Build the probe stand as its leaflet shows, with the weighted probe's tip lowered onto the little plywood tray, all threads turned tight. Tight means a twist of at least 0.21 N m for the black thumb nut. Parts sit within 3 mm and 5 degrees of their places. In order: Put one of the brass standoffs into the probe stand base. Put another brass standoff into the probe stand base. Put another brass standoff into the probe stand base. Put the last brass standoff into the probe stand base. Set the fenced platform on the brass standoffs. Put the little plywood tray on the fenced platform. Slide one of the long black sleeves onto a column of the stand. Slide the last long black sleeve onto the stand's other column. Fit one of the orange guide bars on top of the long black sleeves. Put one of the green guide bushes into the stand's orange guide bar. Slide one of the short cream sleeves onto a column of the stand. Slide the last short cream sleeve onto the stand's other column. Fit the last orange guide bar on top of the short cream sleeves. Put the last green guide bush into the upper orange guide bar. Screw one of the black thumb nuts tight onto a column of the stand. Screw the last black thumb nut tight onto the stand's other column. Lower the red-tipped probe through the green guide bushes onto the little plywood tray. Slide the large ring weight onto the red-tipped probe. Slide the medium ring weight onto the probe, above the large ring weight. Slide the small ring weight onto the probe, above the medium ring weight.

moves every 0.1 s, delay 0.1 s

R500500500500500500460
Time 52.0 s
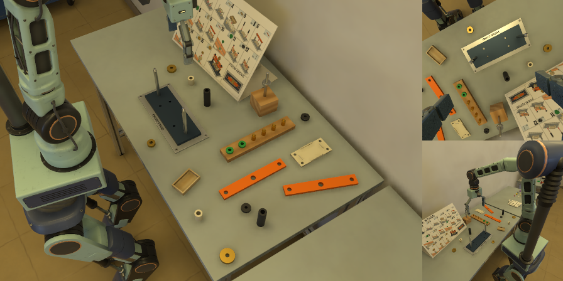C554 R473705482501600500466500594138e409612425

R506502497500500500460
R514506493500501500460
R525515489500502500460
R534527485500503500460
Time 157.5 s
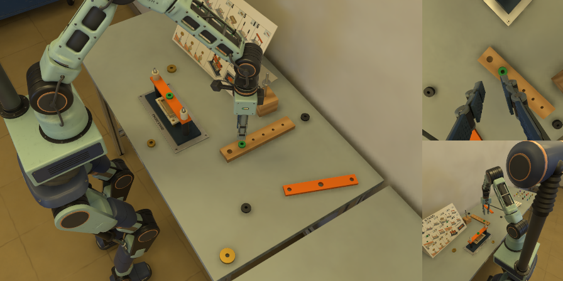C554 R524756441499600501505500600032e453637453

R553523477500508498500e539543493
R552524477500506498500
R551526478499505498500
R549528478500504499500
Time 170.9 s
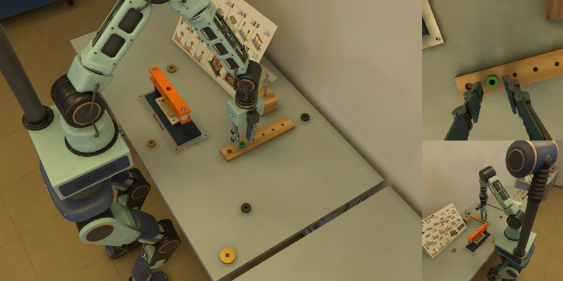C554 R520775450500600500586500551039e465637459

R499508500
hold
hold
R500500500500499500476
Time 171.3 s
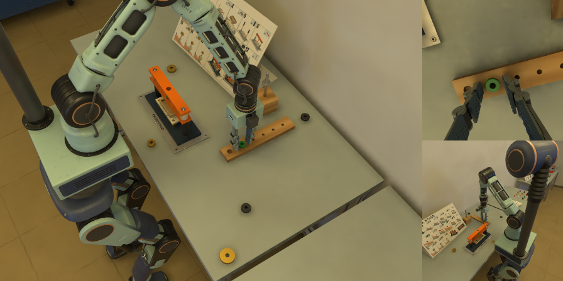C554 R520778451500600500586500551039e467638459

hold
hold
hold
hold
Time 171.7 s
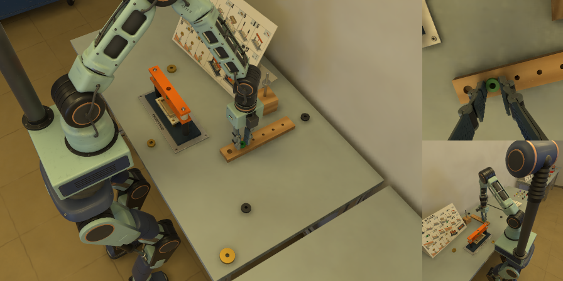C554 R520778451500600500586500552024e468638459

hold
hold
hold
R500489500e492495504
R497477502e483488504
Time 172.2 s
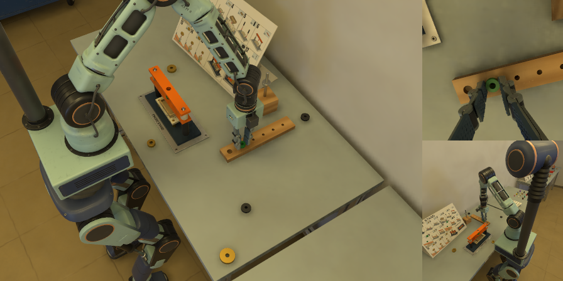C554 R520778450500600500586500552024e468638459

R485469510499498501500e473480503
R473466517498494502500e464476503
R463464523497491503500
R457464526497489504500
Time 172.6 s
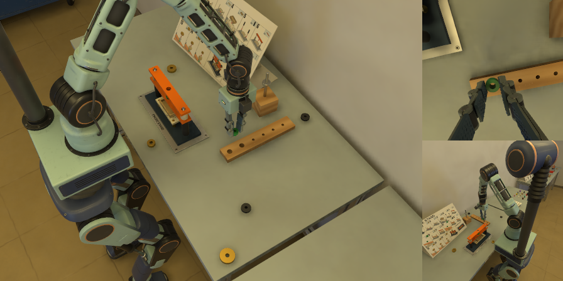C554 R509762457499600498581502558024e451627460

R456464527496487505500
R455463527496485506500
R455466528495485506500
R453470529495484505500
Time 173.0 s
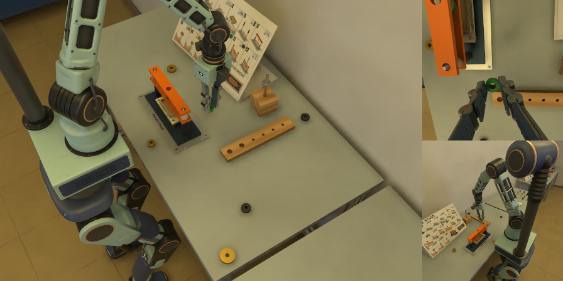C554 R489746469494599492567510574024e432618455

R450478530495484505500
R448485531495486505500
R453491529497490504500
R461495525498494502500
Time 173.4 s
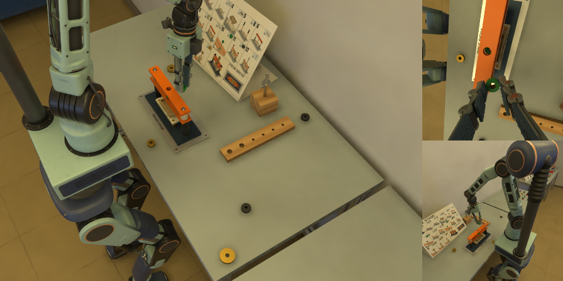C554 R468739482491598483550519585024e422615450

R475504515
R488512508
R497512503
R500507501
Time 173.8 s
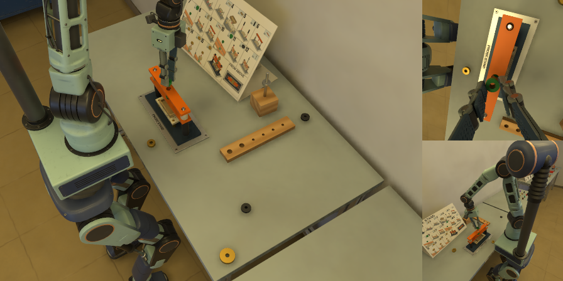C554 R461742486491598482548520585024e421615452

R500502500
hold
hold
R500501500
R500503500
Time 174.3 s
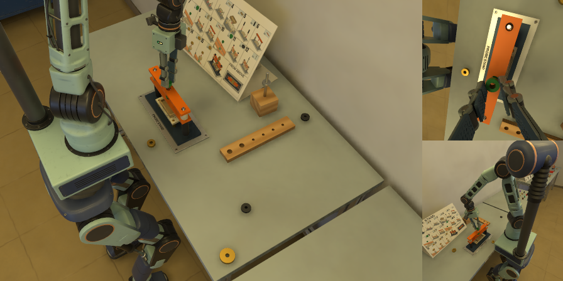C554 R461742486491598483548520585024e421615453

R500505500499500501500
R501505500
R501504501499500501500
R500503501
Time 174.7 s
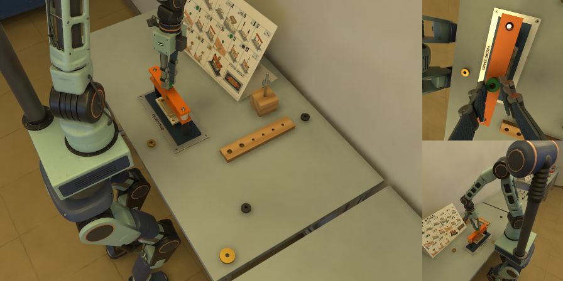C554 R461744486490598481548521585024e422616455

R500502501
R501501502
R501501502501500499500
R500502500502500499500
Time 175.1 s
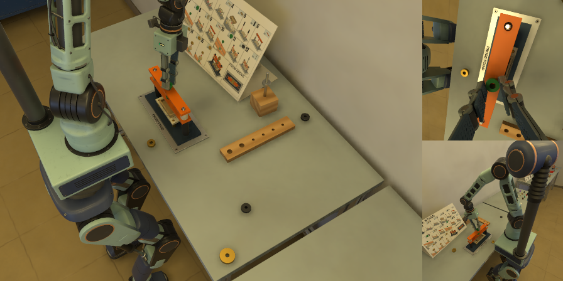C554 R461745487489598481548522585024e422617456

R499503499505500497500
R499503498508500495500
R499502498510500494500
R499502498510500495500
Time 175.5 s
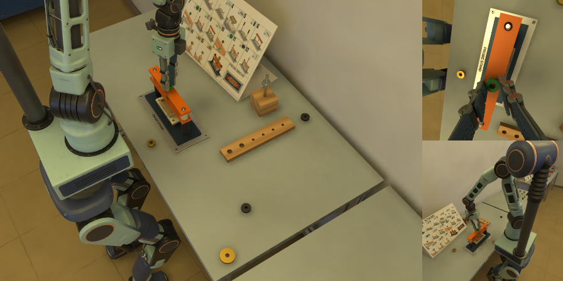C554 R461746486495599490549511587024e420614448

R499503498507500496500
R499504499
hold
hold
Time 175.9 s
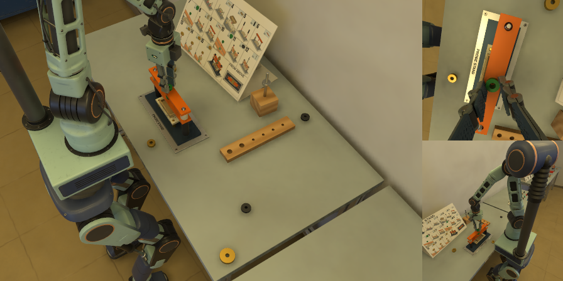C554 R461747485500600499549501587024e419613443

R500500500
hold
hold
hold
hold
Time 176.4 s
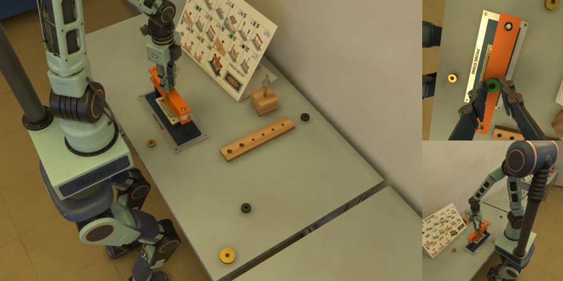C554 R461747485500600498549502587024e419613444

hold
R500500500500500500510
R500500500500500500509
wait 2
R500495499
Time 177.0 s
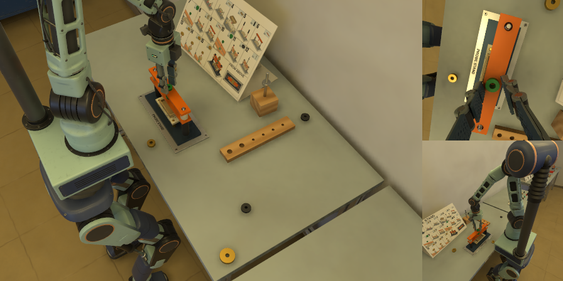C554 R461747485500600498549502587033e419613444

R501486498
R505483492500497500511
R513488481500492500500
R521495468500486501500
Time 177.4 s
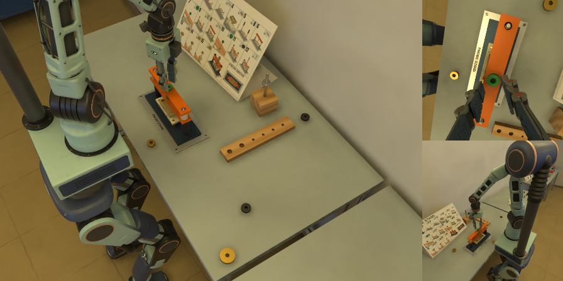C554 R462742482500600499546501589037e418612436

R528499457500480501500
R532501450500474500500
R533502448500469499500
R532505451500467499500
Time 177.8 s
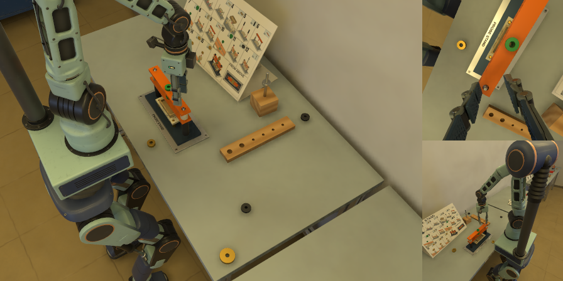C554 R475741463500600500514501599044e419612432

R531511452499466500500
R531517454499466500500
R530520456500467499500
R529521455500467499500
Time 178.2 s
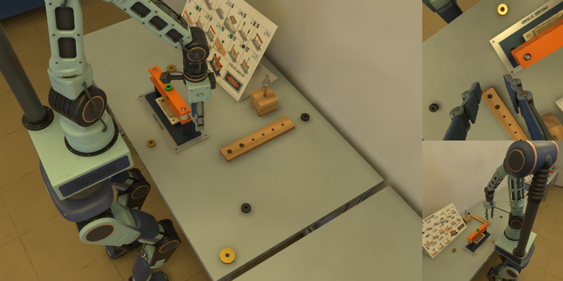C554 R488747443500600500464500593044e430614439

R530521454499467499500
R531522453499468500500
R532523452500469500500
R531523452500471499500e546520485
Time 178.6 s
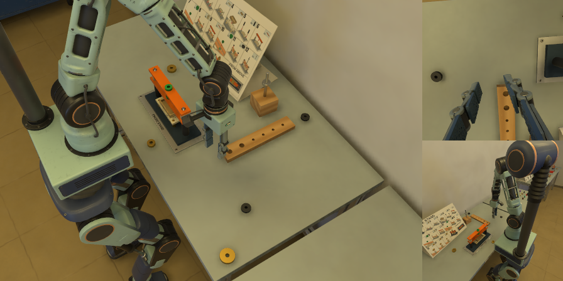C554 R500755425500600500429500570044e445619441

R531523452500475499500e543522480
R530523455500481499500e538523476
R527523457500488499500
R523522465500494499500
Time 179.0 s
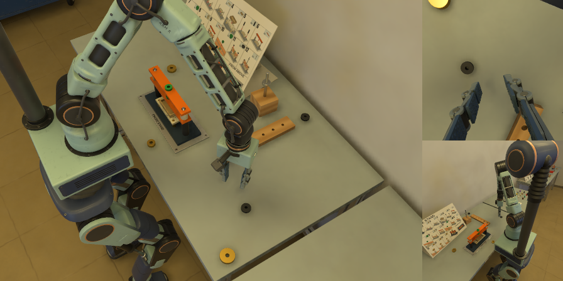C554 R515766402499600501407499537044e468631429

R514521480
R506518492
R502510499
hold
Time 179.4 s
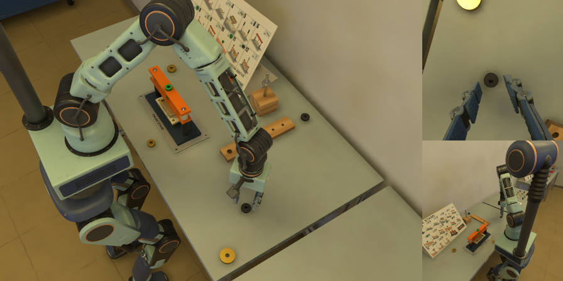C554 R520774394499600501406499534044e475637424

hold
R500500500
hold
hold
R500500500
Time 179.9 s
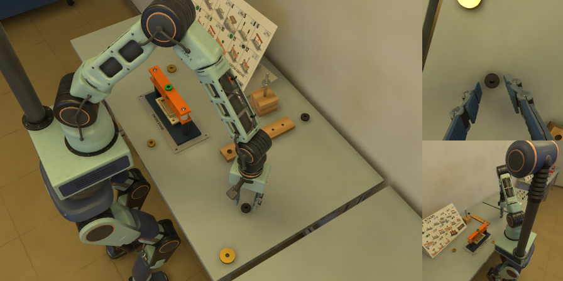C554 R520775394500600500406500535044e474637425

hold
R501500499
hold
R500500500
hold
R500505501
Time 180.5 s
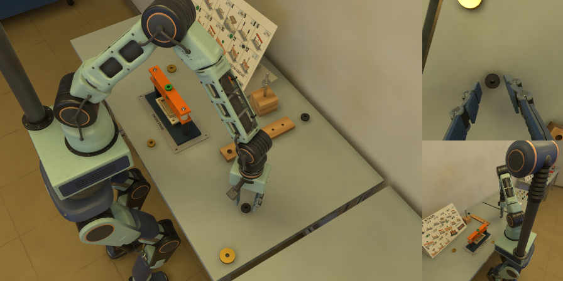C554 R520775394500600500406500535044e475637424

R501513502
R502518502
R501518501
R501511501
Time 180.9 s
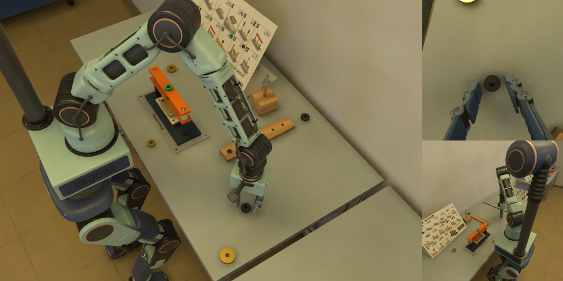C554 R521781395500600500406499535044e478641423

R500504500
hold
R500500500500500500476
hold
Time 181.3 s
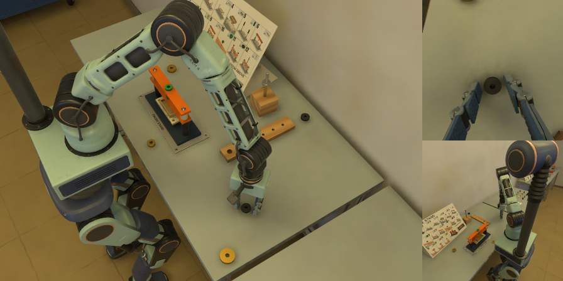C554 R521782395500600500406500535043e479642423

hold
hold
hold
hold
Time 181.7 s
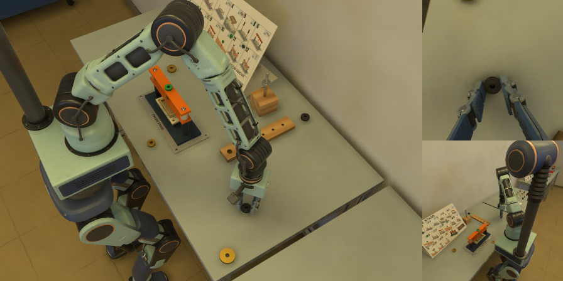C554 R521782395500600500406500534028e479642423

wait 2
R498491503
R495482508500497500500
R486476520500492500500
R477475532500486500500e472473519
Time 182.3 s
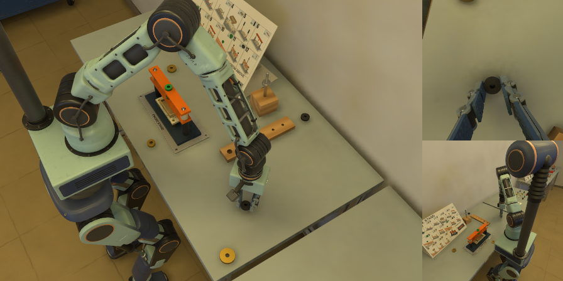C554 R519777397500600500405500531028e473636426

R472474540500480500500
R470474544500476501500
R469473545500473501500
R469473545500471501500
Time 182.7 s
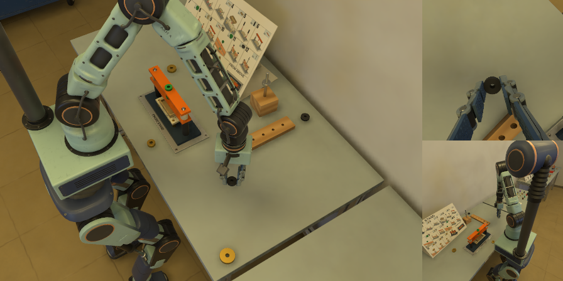C554 R507766415501600500400501501028e456623433

R469473545500468501500
R469474544501467501500
R469474544501466502500
R469473544500464501500
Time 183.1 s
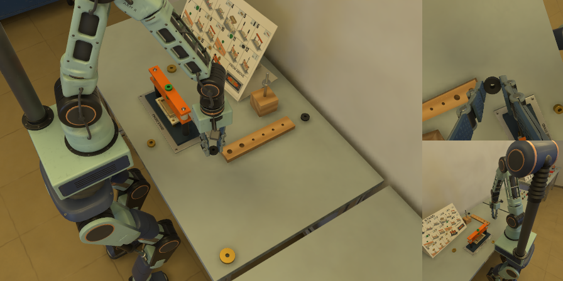C554 R495756432501600500409501460028e441616434

R470474545500464501500
R469475545501464501500
R468481547501463502500
R467488548501463502500
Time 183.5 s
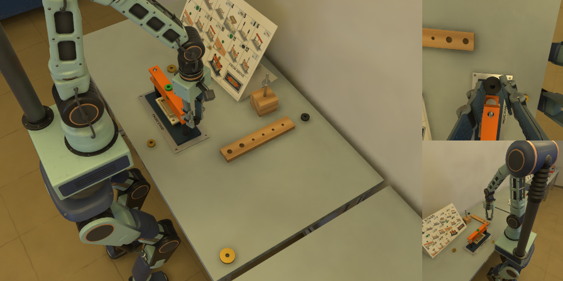C554 R481744451501600499443500418028e422612431

R467493549501464501500
R467496549501466501500
R466497551501467501500
R466497552501470501500
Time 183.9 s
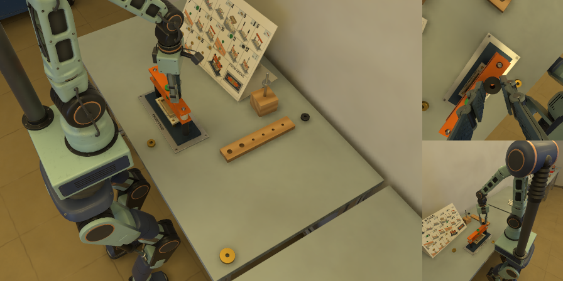C554 R464740475501600499500499400028e416611432

R465497552501475501500
R466498550501480502500
R470499544501488502500
R475501537501496501500
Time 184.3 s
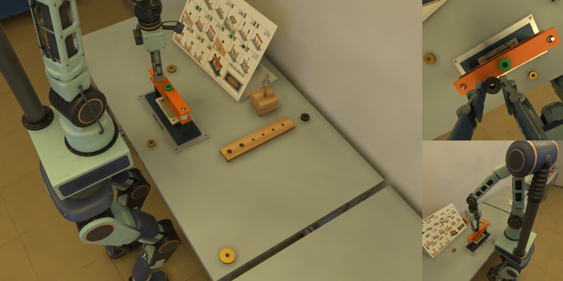C554 R451739494501600499532499405028e418612437

R484508524
R493514511
R499510504
hold
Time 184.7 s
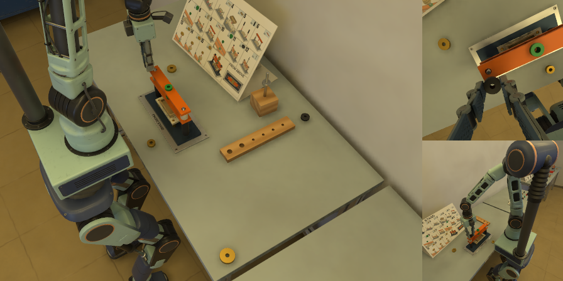C554 R444743504500600499536499407028e422613444

hold
R500500500
hold
R504500502
R508500503499500499500
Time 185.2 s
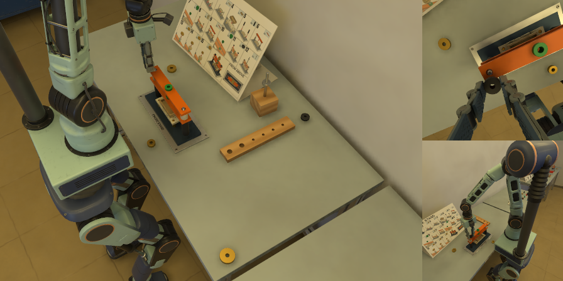C554 R444743505500600500535500406028e422613444

R509501504
R506502504
R504502502
R502503501
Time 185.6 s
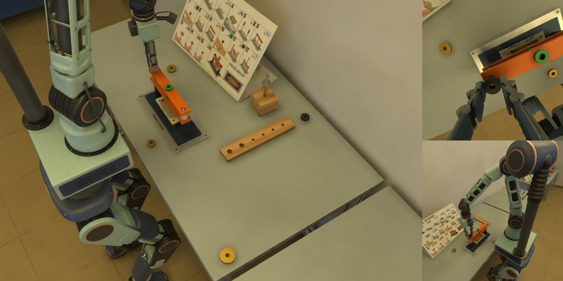C554 R447743506501600499535499406028e424614447

R501506500
R500508500499500500500
R500506500
hold
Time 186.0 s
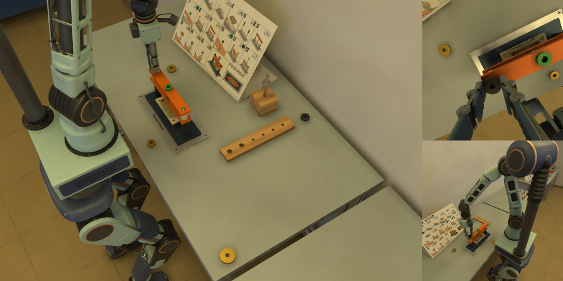C554 R447745506501600499535498406028e425615448

hold
R499502500500524500500
R499502500500548500500
R500502500500557500500
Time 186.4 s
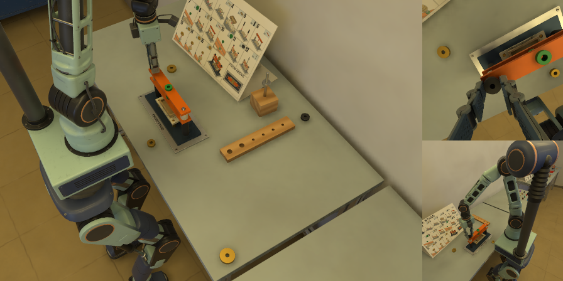C554 R447746506501600498522498403028e425615449

R500502499500558500500
R500502499500558499500
R500502499499557499500
R499502499499557500500
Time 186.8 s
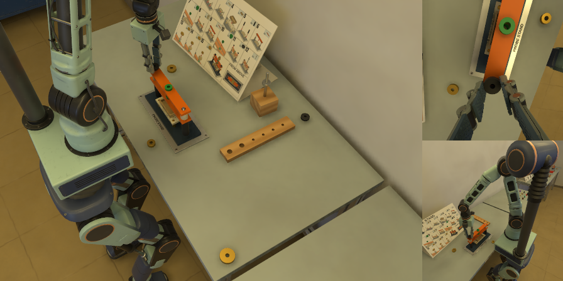C554 R447746507500600499433499426028e423615449

R499502498500558500500
R499502498500558500500
R499502498500558500500
R499502498500558500500
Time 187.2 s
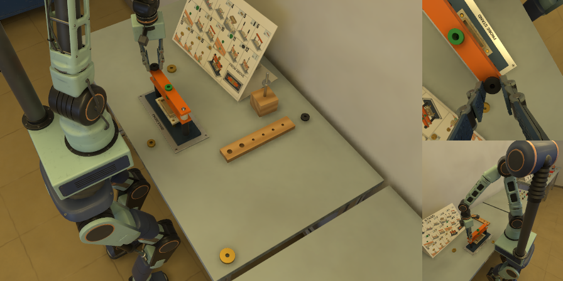C554 R448746507499600500400499504028e422614449

R498502498500557500500
R498502498499559500500
R498502498499557501500e493501503
R498502498500558500500
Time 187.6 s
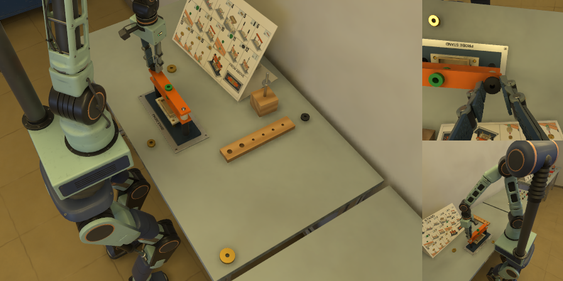C554 R448746506500600502438498578028e420614450

R498502499500558500500
R498502499500558501500
R497502499500558501500
R497502499500558500500
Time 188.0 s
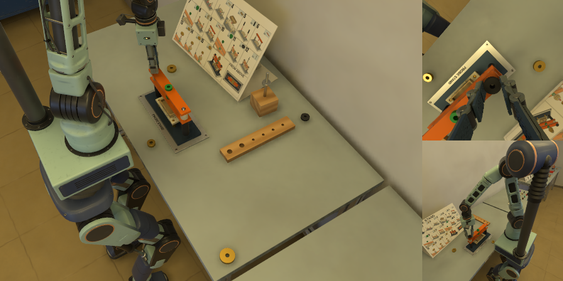C554 R448746506501600502519498598028e417614450

R498502500500558500500
R498502500500559500500
R498501500500558500500
R498501500501557500500
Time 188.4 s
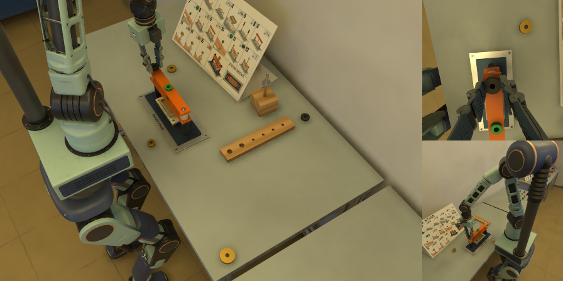C554 R448746506502600501587498549028e416615451

R498501500501554500500
R499501501500533500500
R499501501500512500500
hold
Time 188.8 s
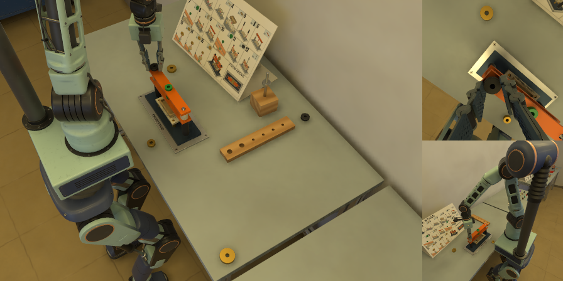C554 R447746506502600500599498490028e415615452

hold
R500500500
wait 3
R499501500500476500510
R499501500500452500500
